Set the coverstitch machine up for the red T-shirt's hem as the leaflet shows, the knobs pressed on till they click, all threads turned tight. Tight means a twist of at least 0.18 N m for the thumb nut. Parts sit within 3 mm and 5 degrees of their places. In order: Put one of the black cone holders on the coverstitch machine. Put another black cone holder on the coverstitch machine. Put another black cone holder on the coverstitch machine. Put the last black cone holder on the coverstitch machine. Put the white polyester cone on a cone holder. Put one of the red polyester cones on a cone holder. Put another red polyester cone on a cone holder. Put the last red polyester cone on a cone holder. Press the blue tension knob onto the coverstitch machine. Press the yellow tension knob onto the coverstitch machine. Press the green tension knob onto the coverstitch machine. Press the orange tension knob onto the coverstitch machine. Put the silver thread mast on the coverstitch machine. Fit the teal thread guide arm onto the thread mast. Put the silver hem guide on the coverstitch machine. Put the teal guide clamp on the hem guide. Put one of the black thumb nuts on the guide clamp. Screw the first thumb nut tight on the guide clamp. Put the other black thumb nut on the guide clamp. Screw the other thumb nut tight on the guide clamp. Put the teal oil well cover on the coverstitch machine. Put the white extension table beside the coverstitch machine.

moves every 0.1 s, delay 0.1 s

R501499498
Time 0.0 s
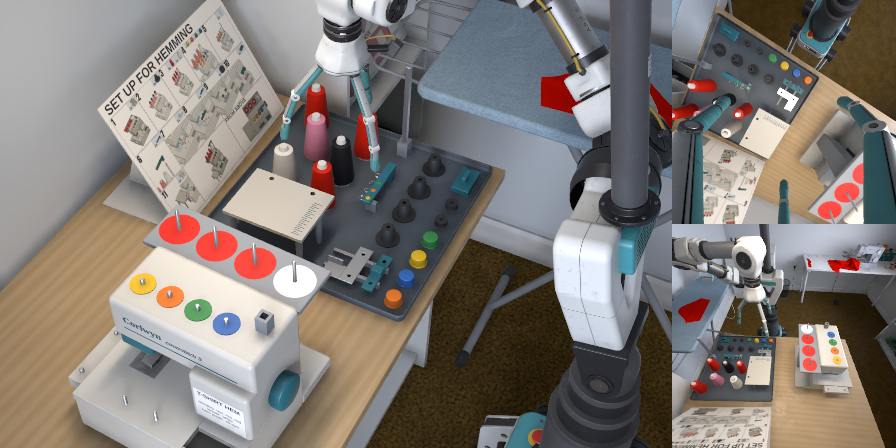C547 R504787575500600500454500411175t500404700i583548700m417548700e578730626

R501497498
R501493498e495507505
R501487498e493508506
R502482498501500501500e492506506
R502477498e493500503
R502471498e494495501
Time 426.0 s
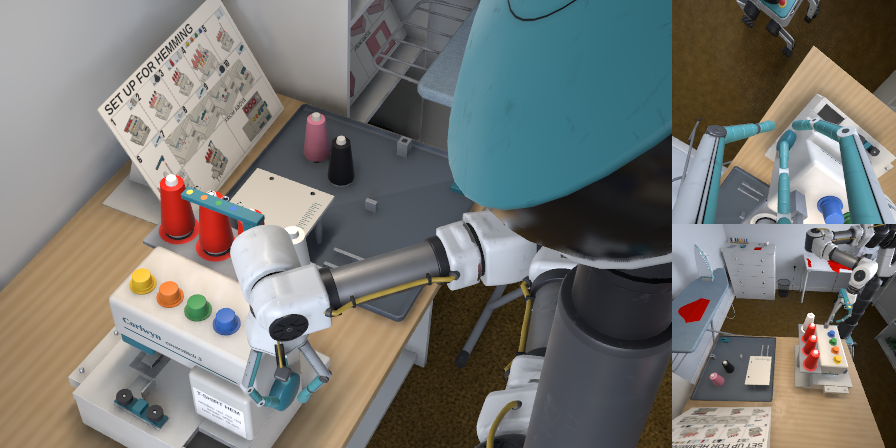C547 R488809464505600504406503535030t500478700i519510700m482510699e577724455

R551509554498486501500
R548512556499487501500
R545514558499487501500
R543516559499487501500
R540518561499487501500
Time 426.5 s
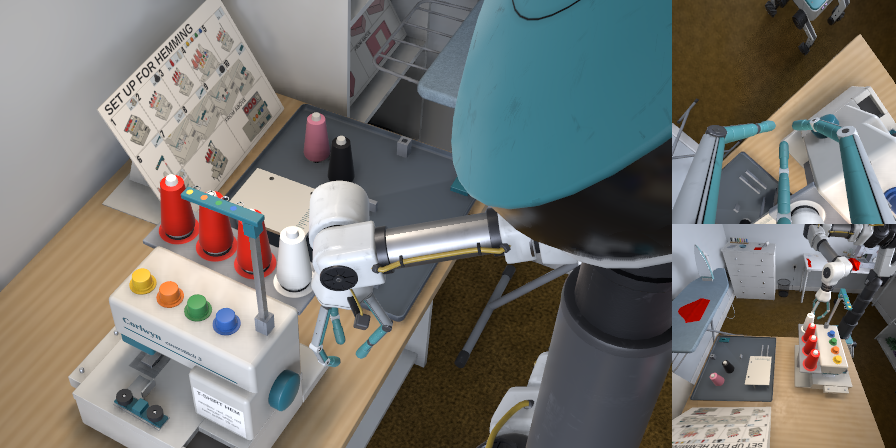C547 R507814486503600502401503516030t500478700i519510700m482510699e588715450

R538520562500487501500
R536522562500488501500
R535523562500488501500
R533523563500489501500
R531524563500489500500
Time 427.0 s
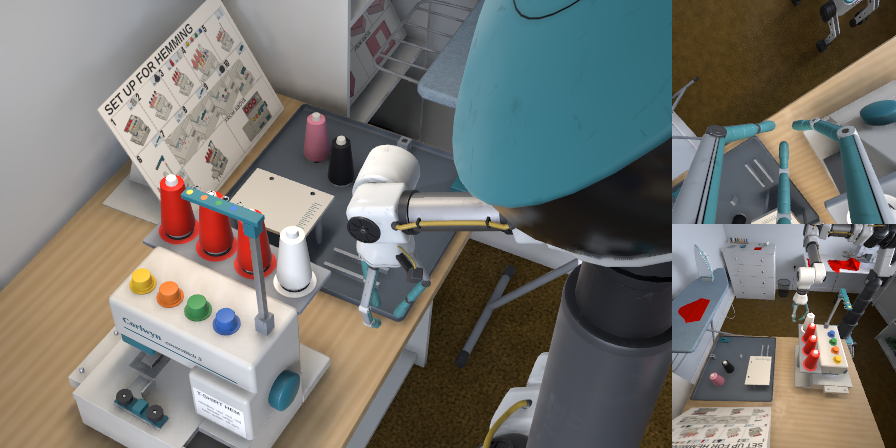C547 R522823511501600500400501499030t500478700i519510700m482510699e585718452

R528525562501490500500
R525526557501491500500
R521524545501494500500e462531512
R515520531501496500500
R508512517
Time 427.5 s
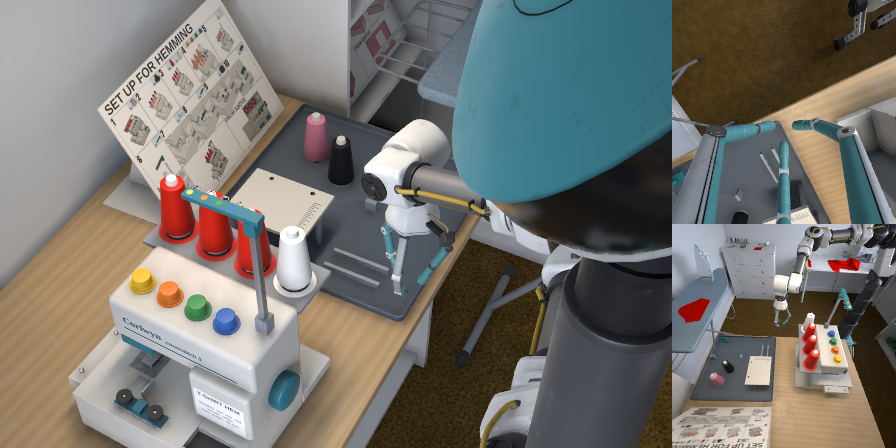C547 R533834534500600499401500487030t500478700i519510700m482510699e572730457

hold
hold
hold
hold
hold
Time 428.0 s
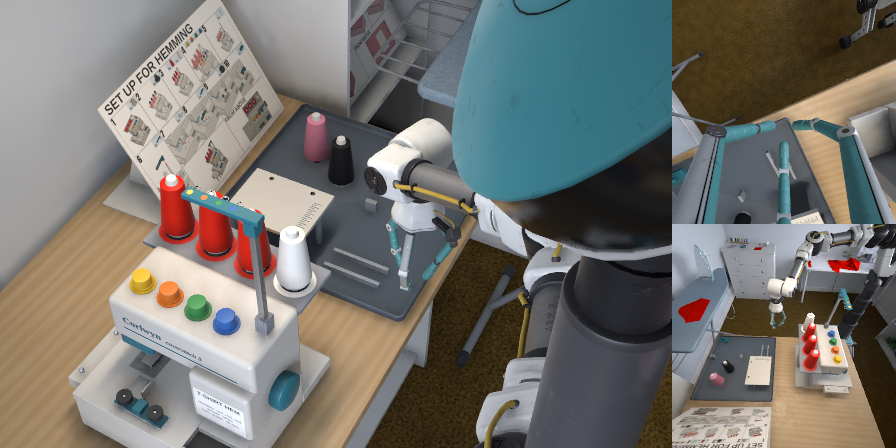C547 R534836538500600500401500486030t500478700i519510700m482510699e570731457

B501497500
B501490500
B502482500
B504474500
B505466500
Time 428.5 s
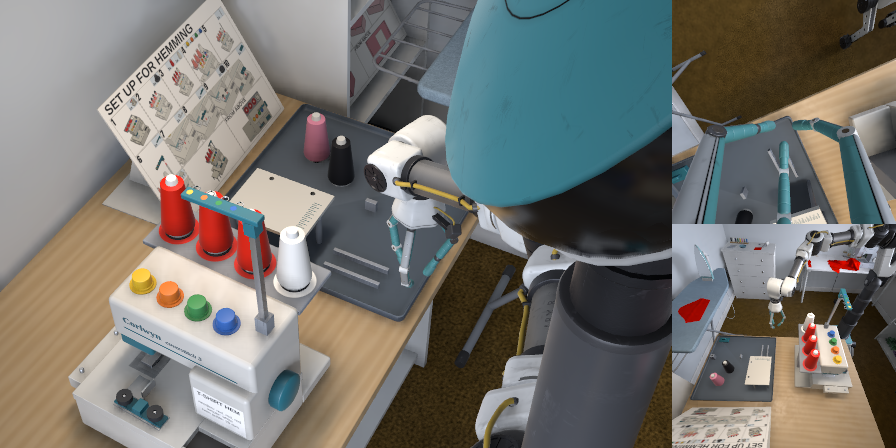C547 R535835541500600501401501486030t500478700i519510700m482510699e571732463

B506460500
B506455501
B507450501
B508446500
B509443500
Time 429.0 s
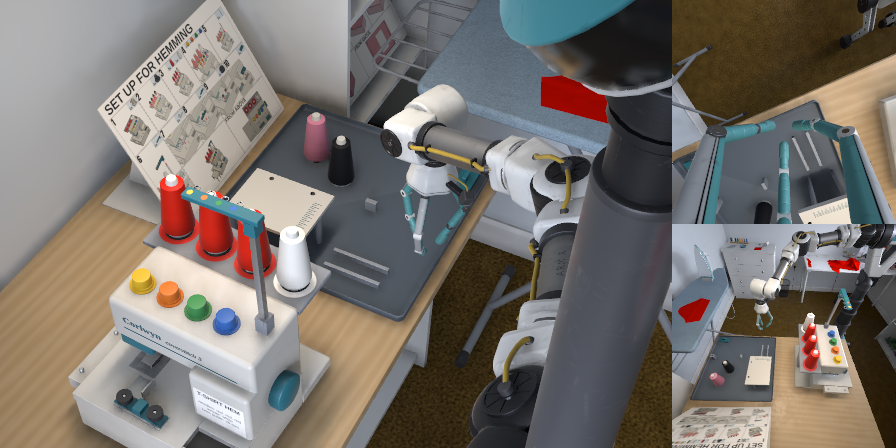C547 R543836564500600500401500486030t500478700i519510700m482510699e579732486

B509441500
B509439501
B509439501
B509439500
B508441500
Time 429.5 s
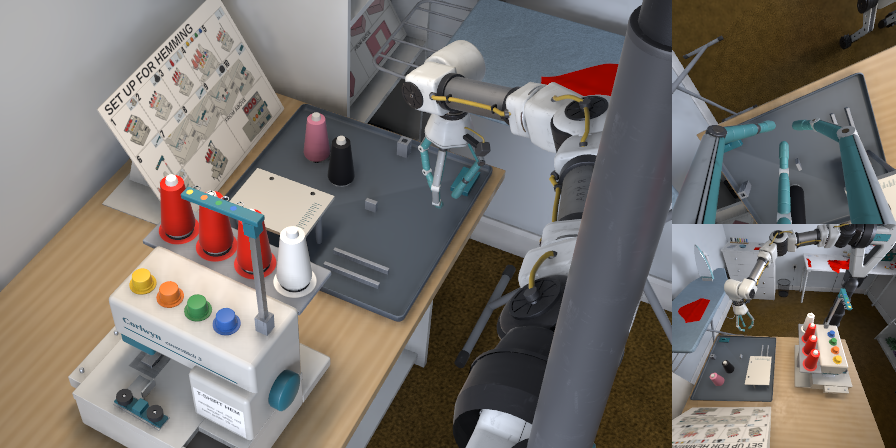C547 R552836593500600500401500486030t500478700i519510700m482510699e590731516

B508444500
B507448501
B507452500
B506457500
B506463500
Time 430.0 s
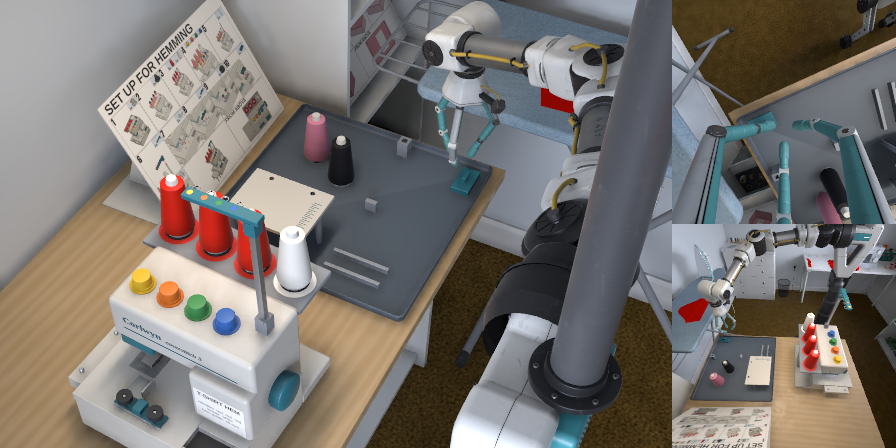C547 R562836619500600500401500486030t500478700i519510700m482510699e600731540

B504470501
B503477500
B502485500
B502492500
hold
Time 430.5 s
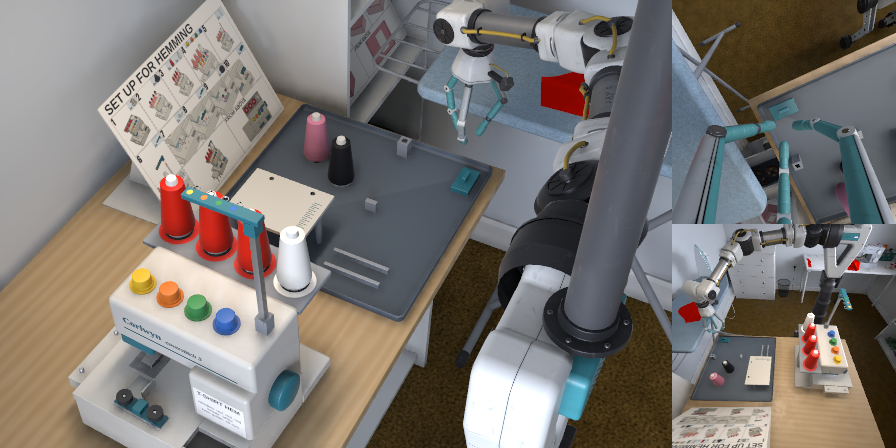C547 R566837631500600500401500486030t500478700i519510700m482510699e604730551

hold
hold
hold
R501500499
hold
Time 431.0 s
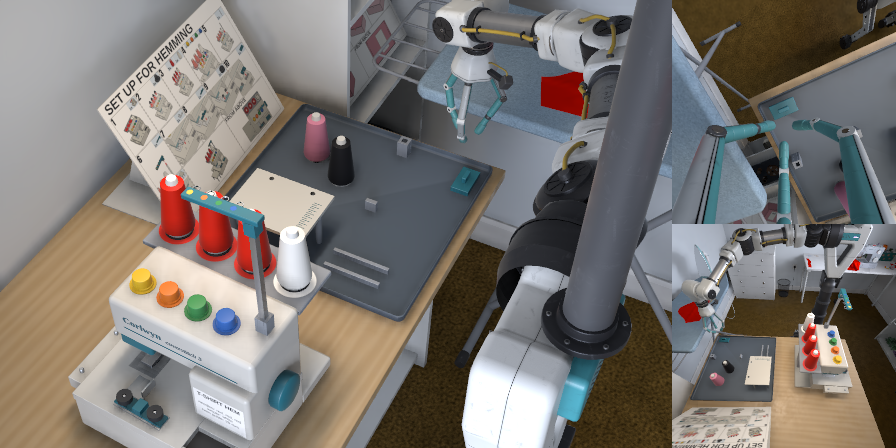C547 R565836631500600500401500486030t500478700i519510700m482510699e603731551

hold
hold
hold
R502492494500501500500
R503487490500503500500t500501500i499500500
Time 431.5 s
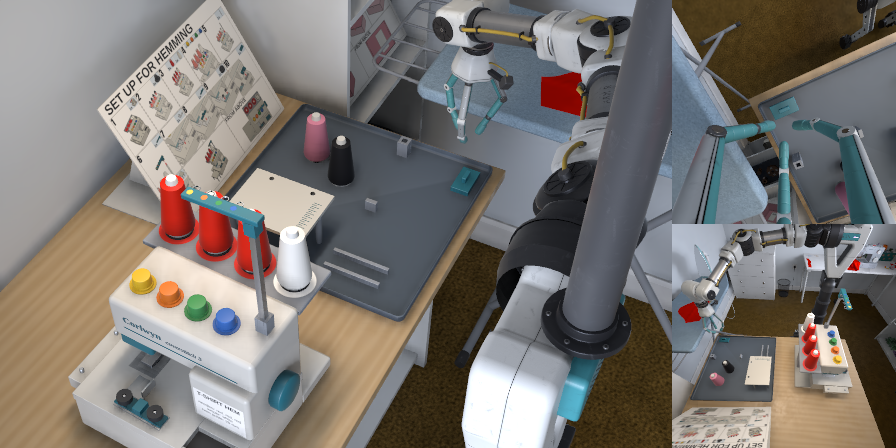C547 R566836631500600500401500486030t500478700i519510700m482510699e603731551

R506486484500509500500t500505498i494497498m505497498
R508492478500515500500t500501500i499500500m501500500
R508503478500520500500
R507513482500522501500
R504520489500523501500
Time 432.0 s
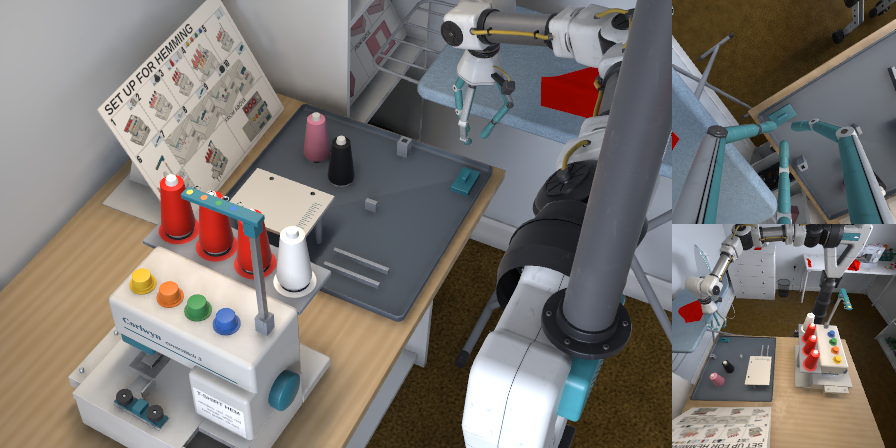C547 R568835625500600500400500505027t500479700i517510699m483510699e610726549

R502523496500523501500
R499524501500523500500
R498524506500523500500
R497525509500522500500
R497526511500520500500
